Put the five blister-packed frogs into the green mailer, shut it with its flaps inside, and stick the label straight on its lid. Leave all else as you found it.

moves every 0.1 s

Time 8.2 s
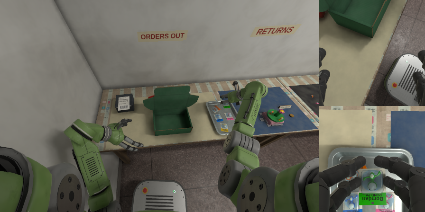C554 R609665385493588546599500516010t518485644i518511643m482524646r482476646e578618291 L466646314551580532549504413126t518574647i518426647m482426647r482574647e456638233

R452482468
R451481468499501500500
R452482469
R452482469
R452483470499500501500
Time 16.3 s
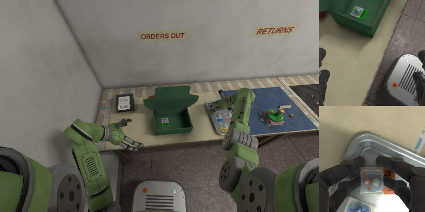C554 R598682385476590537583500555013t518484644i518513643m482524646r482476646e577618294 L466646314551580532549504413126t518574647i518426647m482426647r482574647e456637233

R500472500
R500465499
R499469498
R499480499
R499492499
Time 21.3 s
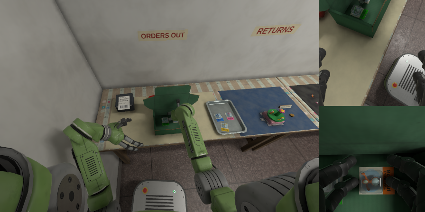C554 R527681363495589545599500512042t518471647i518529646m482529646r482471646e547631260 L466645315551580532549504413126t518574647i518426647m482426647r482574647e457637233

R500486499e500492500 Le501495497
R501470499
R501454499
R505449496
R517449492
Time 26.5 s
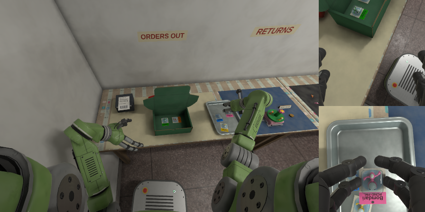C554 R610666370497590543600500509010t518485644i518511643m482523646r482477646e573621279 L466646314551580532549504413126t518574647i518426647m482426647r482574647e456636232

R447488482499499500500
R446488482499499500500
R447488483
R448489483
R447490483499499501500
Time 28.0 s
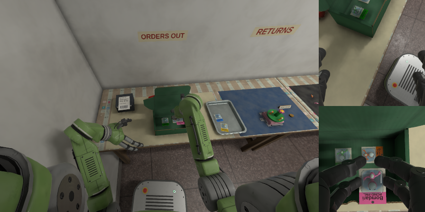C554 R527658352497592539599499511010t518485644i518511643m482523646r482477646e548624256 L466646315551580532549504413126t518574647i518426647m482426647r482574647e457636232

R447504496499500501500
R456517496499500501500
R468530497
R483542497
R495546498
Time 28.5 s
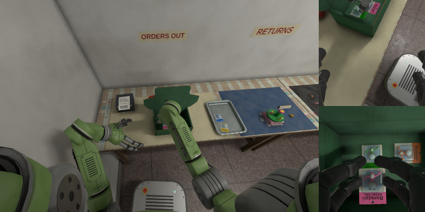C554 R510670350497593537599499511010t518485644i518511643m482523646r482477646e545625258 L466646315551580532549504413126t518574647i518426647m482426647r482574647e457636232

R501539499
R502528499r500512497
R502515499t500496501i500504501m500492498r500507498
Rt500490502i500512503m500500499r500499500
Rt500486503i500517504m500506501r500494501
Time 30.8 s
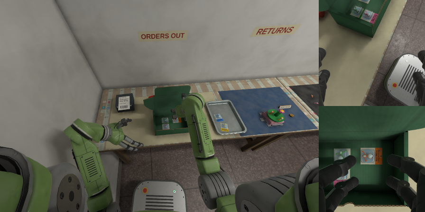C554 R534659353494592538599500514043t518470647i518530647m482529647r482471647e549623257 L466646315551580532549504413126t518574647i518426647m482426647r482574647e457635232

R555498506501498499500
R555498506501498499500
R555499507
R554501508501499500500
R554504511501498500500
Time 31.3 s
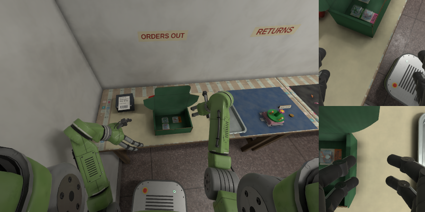C554 R562659358493592539599501517043t518470647i518530647m482529647r482471647e554623261 L466646315551580532549504413126t518574647i518426647m482426647r482574647e457635232

R553506513
R552508514501499499500
R551509516501499499500
R550511517501499499500
R548511517501499499500
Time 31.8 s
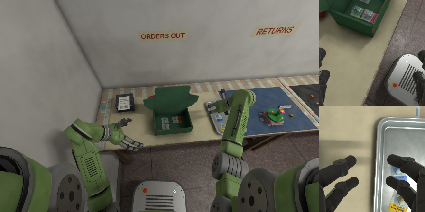C554 R587663365491592539598501520043t518471647i518530647m482529647r482471647e564621273 L466646315551580532549504413126t518574647i518426647m482426647r482574647e457635232

R539510514501499499500
R528507510
R514503505
hold
R499499499
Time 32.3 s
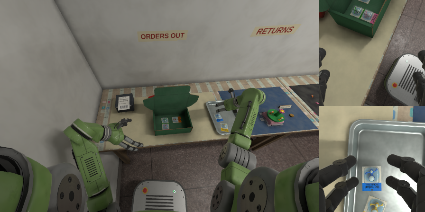C554 R602667371491591540598500521043t518470647i518530647m482529647r482471647e570619279 L466646314551580532549504413126t518574647i518426647m482426647r482574647e457635232

hold
hold
hold
R499500500
R498499500
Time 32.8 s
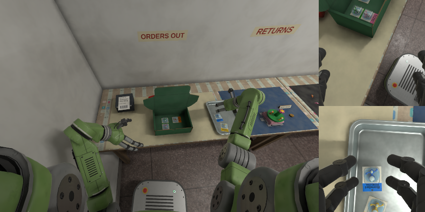C554 R602667371492591540598500521043t518470647i518530647m482529647r482471647e570619279 L466646314551580532549504413126t518574647i518426647m482426647r482574647e457635232

hold
hold
hold
R500509499500499500500
R500520498
R500529498
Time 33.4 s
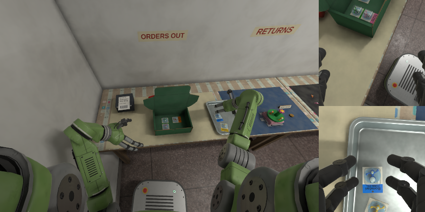C554 R602671371491591540598500522043t518470647i518530647m482529647r482471647e570620279 L466646314551580532549504413126t518574647i518426647m482426647r482574647e457635232

R500530498t500503500i500497500m500497500r500503500
R500526498t500509500i500491500m500491500r500509500
R499519498t500503500i500497500m500498500r500502500
R499510499t500505499i500492498m500492498r500508498
Rt500506497i500489496m500488496r500512496
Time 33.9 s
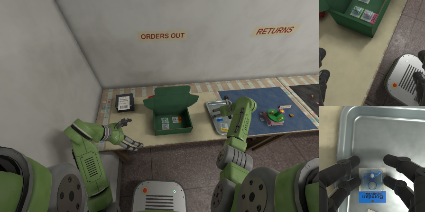C554 R602683371491591540598500522032t518476647i518524647m482525647r482476647e570624278 L466646314551580532549504413126t518574647i518426647m482426647r482574647e457635232

Rt500509497i500487496m500486496r500514496
R500497499t500506498
R500485499i500496499
R500472499
R499466499
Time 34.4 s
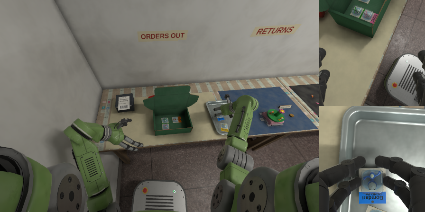C554 R602679371491591540598500521012t518484644i518512643m482524646r482476646e570622278 L466646314551580532549504413126t518574647i518426647m482426647r482574647e457635232

R499469499
R499480499
hold
hold
R500499500
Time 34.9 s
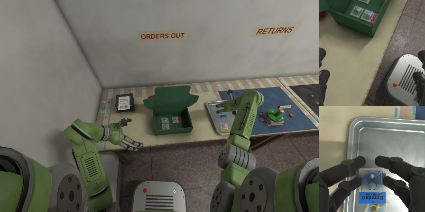C554 R602669371491591540598500521012t518484644i518512643m482524646r482476646e570620279 L466646314551580532549504413126t518574647i518426647m482426647r482574647e457635232

hold
hold
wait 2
R488495496
R476490492500501500500
R463485488
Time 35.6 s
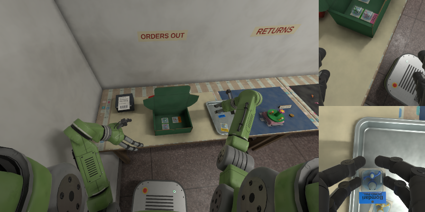C554 R599668370491591540598500521012t518484644i518512643m482524646r482477646e567620276 L466646314551580532549504413126t518574647i518426647m482426647r482574647e456635232

R455481486499502500500
R451481486
R450483486499502501500
R449488486499502501500
R448491486
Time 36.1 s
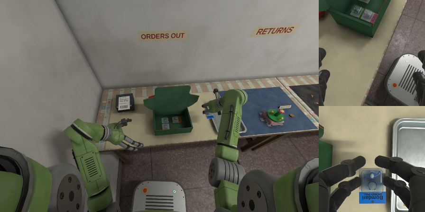C554 R576659363493592539598500518012t518484644i518512643m482524646r482477646e557621266 L466646315551580532549504413126t518574647i518426647m482426647r482574647e457635232

R447494486499501500500
R447497487499502500500
R447500487499502501500
R448501487499502501500
R448502487
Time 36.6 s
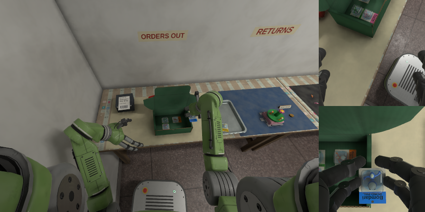C554 R549658356495592538599500514012t518484644i518512643m482524646r482477646e551620257 L466646315551580532549504413126t518574647i518426647m482426647r482574647e457635232

R450505488499501501500
R460518490499501501500
R472532493
R486543496
R495544499
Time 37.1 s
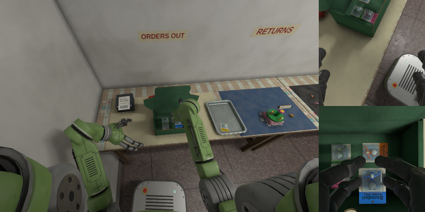C554 R528670351496593537599500512012t518484644i518512643m482524646r482477646e549623254 L466646315551580532549504413126t518574647i518426647m482426647r482574647e457635232

R500538499
R501527499
R501514499t500497501i500504501m500491497r500508497
Rt500491502i500512503m500500499r500500499
R500499499t500487502i500516503m500505500r500495500
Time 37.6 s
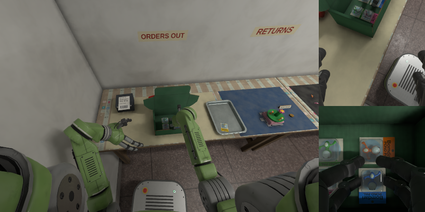C554 R528682351495593537599500513015t518483644i518514643m482524646r482476646e549626253 L466646315551580532549504413126t518574647i518426647m482426647r482574647e457635232

Rt500489502i500514503m500506501r500494501
Rt500494501m500506501r500494501
Rm500503501r500497501
Rm500501500r500499500
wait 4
R501499499500501500500
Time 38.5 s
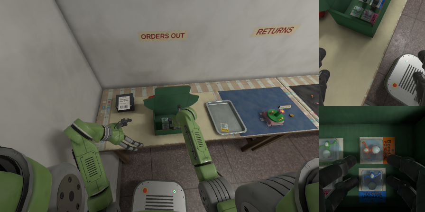C554 R528682351495593537599500513043t518471646i518529647m482530647r482470647e549626252 L466646315551580532549504413126t518574647i518426647m482426647r482574647e457635232

hold
hold
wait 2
Re500506501 Le500499500
hold
R500495499e500508501 Le500499500
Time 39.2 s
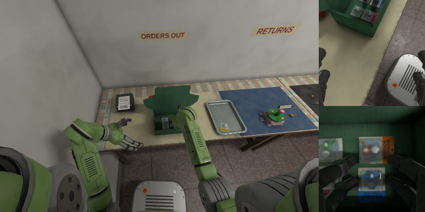C554 R528682351495593537599500512043t518471646i518529647m482530647r482470647e549628253 L466646315551580532549504413126t518574647i518426647m482426647r482574647e457635232

R501484499
R501470499
R501456500
R507454498
R522460497500502500500
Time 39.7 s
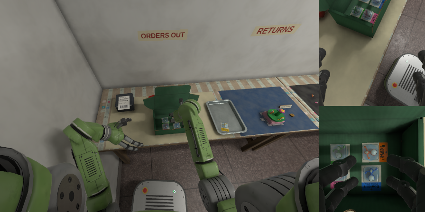C554 R530665351495593538599500512043t518471646i518529647m482530647r482470647e549624254 L466645315551580532549504413126t518574647i518426647m482426647r482574647e457634232

R537472494500504500500
R547483493500505500500
R551492492500505499500
R553496492500505499500
R553497492500505499500
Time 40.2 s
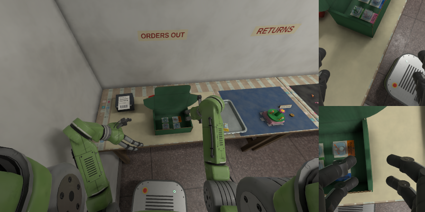C554 R553657348498592538600501504043t518471646i518529647m482530647r482470647e551622251 L466645315551580532549504413126t518574647i518426647m482426647r482574647e457634232

R553498492500505499500
R552500491500506499500
R552503490500506499500
R551507490500505499500
R551510489500505499500
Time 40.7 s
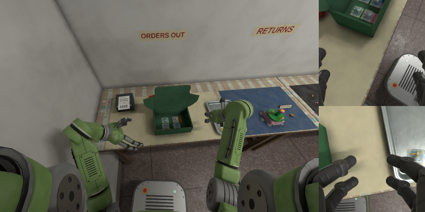C554 R580658344502592538600500495043t518471646i518529647m482530647r482470647e553622251 L466645315551580532549504413126t518574647i518426647m482426647r482574647e457634232

R550513488501506499500
R549514488501506499500
R544515489500505499500
R535511492500504499500
R524507494
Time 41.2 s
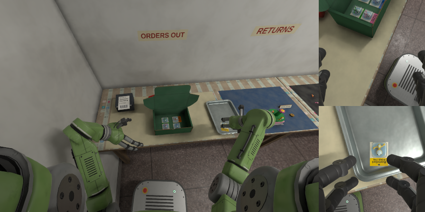C554 R604665339505592538599500486043t518471646i518529647m482530647r482470647e557623254 L466645315551580532549504413126t518574647i518426647m482426647r482574647e457634232

R511503496
hold
hold
hold
hold
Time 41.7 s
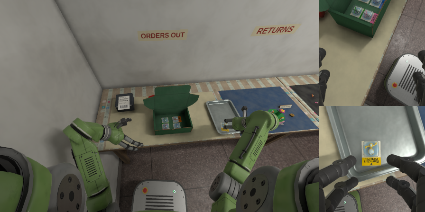C554 R607666338506592538599500486043t518471646i518529647m482530647r482470647e558624254 L466645315551580532549504413126t518574647i518426647m482426647r482574647e457634232

R499509500501501500500e498497497 Le501493497
R499520500e497500496
R499529499e497506496 Le501496498
R499532499t500502500i500497500m500497500r500503500
R500527499t500508500i500491500m500491500r500509500
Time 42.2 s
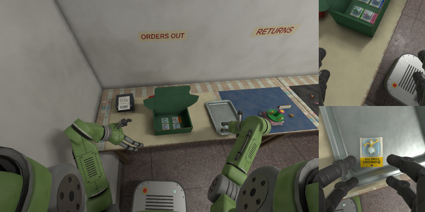C554 R607676338506592539599500485043t518471646i518529647m482530647r482470647e557627253 L466646315551580532549504413126t518574647i518426647m482426647r482574647e457634231

R500520499t500503500i500498499m500498499r500502499
R498515499t500504499i500493498m500493499r500507498
R496515499t500507498i500488497m500488499r500512497
Rt500509497i500486496m500485498r500513497
R497511499t500507498r500513497
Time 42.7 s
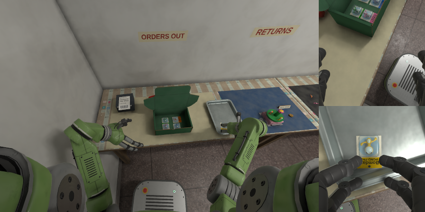C554 R608680339508592539599498484018t518481645i518515644m482526644r482477646e557627253 L466646315551580532549504413126t518574647i518426647m482426647r482574647e458634232

R497499499t500504499i500494498m500484498r500513497
R498485498t500503500m500488499r500512497
R500472499t500503500i500497500m500493500r500509498
R500468499501500501500t500504500i500496500m500495500r500505499
R499479498t500504500i500496500m500495500r500504500
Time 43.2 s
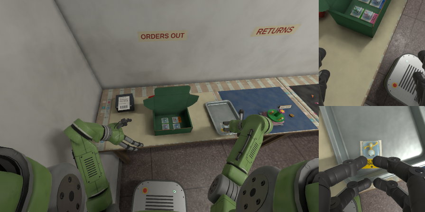C554 R606671338506592539599500485005t518487644i518508642m482509643r482492642e557625252 L466646315551580532549504413126t518574647i518426647m482426647r482574647e457634231

Rt500495503i500510504m500509504r500490504
R500498500
Rm500510503
hold
hold
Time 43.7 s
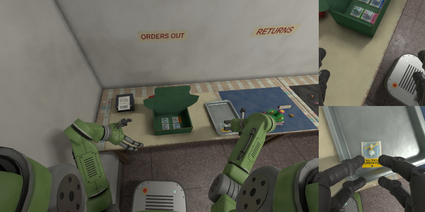C554 R607669338506592539599500485019t518483647i518518646m482517646r482482646e557624253 L466646315551580532549504413126t518574647i518426647m482426647r482574647e457634231

R501501509t500494500i500506500m500506500r500494500
R503503520t500489500i500511500m500511500r500489500
R504505527500499500500t500489500i500511500m500511500r500489500
R505509527
R504517522
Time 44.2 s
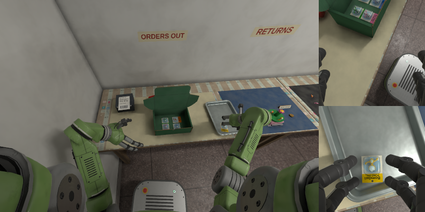C554 R608672348505592539599500485041t518471647i518528646m482528646r482472646e562624261 L466646315551580532549504413126t518574647i518426647m482426647r482574647e457634231

R502525515t500504500i500497500m500497500r500503500
R500526507500500499500t500510500i500491500m500490500r500510500
R499522501t500502500i500498500m500497500r500502500
R499512498t500505498i500492498m500492498r500508498
R500505498t500508497i500488496m500487496r500513496
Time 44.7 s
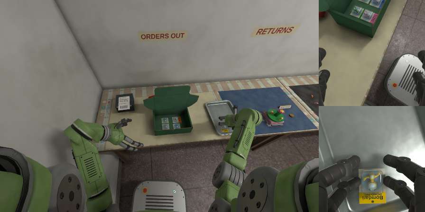C554 R609683352506592538599500486032t518476646i518524646m482524646r482475646e563626263 L466646315551580532549504413126t518574647i518426647m482426647r482574647e457634231

Rt500510497i500487496m500486496r500515496
R500497499i500491498
R499486499
R499472499i500499500r500513496
R500466499
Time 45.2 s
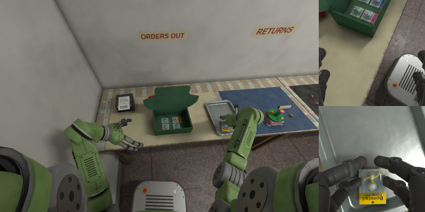C554 R609678352506592539599500485009t518486643i518511643m482523646r482477646e563625263 L466646315551580532549504413126t518574647i518426647m482426647r482574647e457634231

R500469499
R500481499t500499500
R499492500
hold
hold
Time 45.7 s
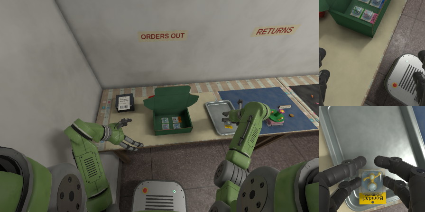C554 R609669352506592539599500485010t518485643i518511643m482523646r482477646e563622264 L466646315551580532549504413126t518574647i518426647m482426647r482574647e457634231

hold
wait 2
R498499499
R487496499500498500500
R474493500501497500500
R460490501501497500500e486504489 Le500499500
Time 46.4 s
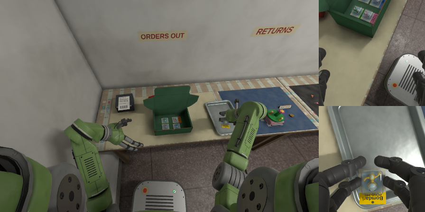C554 R602668352505592539599500488010t518485643i518511643m482523646r482477646e561622262 L466646315551580532549504413126t518574647i518426647m482426647r482574647e457634231

R451488501501496500500
R446487501501495501500
R446486501501495501500
R446487501501495501500
R446487502501495501500
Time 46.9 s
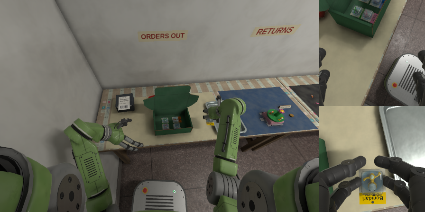C554 R574661353502591541600500496010t518485643i518511643m482523646r482477646e554622256 L466646315551580532549504413126t518574647i518426647m482426647r482574647e457633231

R446487502502495501500
R446488503502495501500
R446490504501495500500
R446491506501495501500
R447496511502495501500
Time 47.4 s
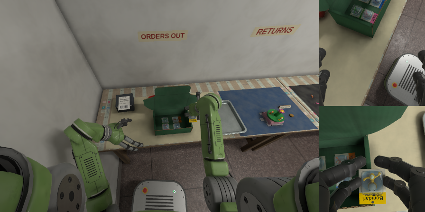C554 R546656356498590544600500504010t518485643i518511643m482523646r482477646e551620254 L466646315551580532549504413126t518574647i518426647m482426647r482574647e457633231

R449503515502495501500
R454514518501495500500
R461523519501496500500
R476535513501497501500
R490542506
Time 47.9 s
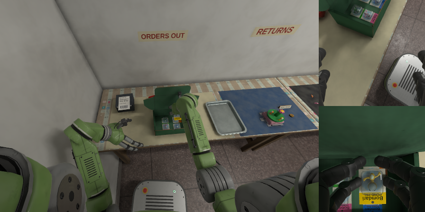C554 R527667363495589544599500511010t518485643i518511643m482523646r482477646e547622261 L466646314551580532549504413126t518574647i518426647m482426647r482574647e458633231

R500539500
R502528499
R502516498t500497502i500504502m500492498r500508498
Rt500490503i500512503m500500499r500500499
Rt500487503i500517504m500506501r500494501
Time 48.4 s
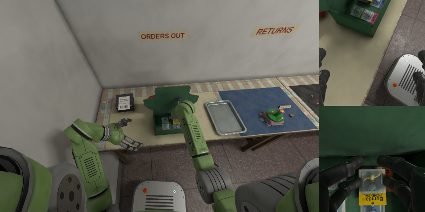C554 R527678364495589545599500511023t518479646i518518645m482524646r482476646e547625260 L466646315551580532549504413126t518574647i518426647m482426647r482574647e457633231

Rt500489501i500514502m500507500r500493500
Ri500509501m500506500
Rm500503500r500497500
Rt500499500
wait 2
R500494499m500499500 L502493509504508503500t500494500i500506500m500506500r500494500
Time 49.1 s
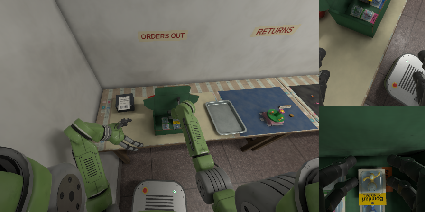C554 R527678364495589545599500511043t518471646i518529646m482530646r482470646e547625260 L466646315551580532549504413126t518574647i518426647m482426647r482574647e457633231

R500487499r500501500e500500501 L504487519508516506500t500489500i500511500m500511500r500489500
R500480500e499499502 L505482526511520508500t500488500i500512500m500512500r500488500
R500476500 L505481527512522509500t500491500i500511500m500511500r500489500e489495537
R500471499500499499500e500497502 L505481528512523509500t500494500i500511500m500511500r500489500e490493538
R499470497500498499500t500502500i500497500m500498500r500502500 L505481528512523508500t500495500i500511500m500511500r500489500
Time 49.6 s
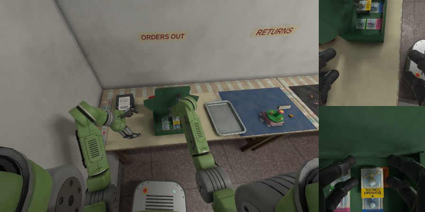C554 R527669363495589545599500512043t518471646i518529646m482529646r482471646e547626261 L468639327550582529514525404101t518559647i518442647m482442647r482558647e452632248

R498468496500495497500t500504500i500495500m500495500r500505500 L506480527513523508500t500495500i500511500m500511500r500489500
R498469494500492496500t500504500 L506480527513523508500t500493500i500511500m500511500r500489500
R498471493500489494500t500504500i500495500m500495500r500505500 L505480527512523508500t500492500i500511500m500511500r500489500
R497474492499487494500t500504500i500495500m500496500r500504500 L505480528512523507500t500492500i500511500m500511500r500489500
R497476492499486493500t500504500i500495500m500496500r500504500 L505480528513523507500t500492500i500512500m500512500r500488500
